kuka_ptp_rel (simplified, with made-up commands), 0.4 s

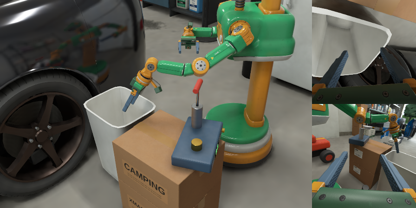R joints -13 38 9 105 -55 84 -87, 270 -100 586, 6 100 -7, 100 -6 3, 80. L joints 56 23 -32 52 -147 69 168, 569 247 491, 50 2 -87, 31 93 20, 80. Torso joints 418. Camera 403 1425 1294, 3 -83 -56, -100 -1 -5

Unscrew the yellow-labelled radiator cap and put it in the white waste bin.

END
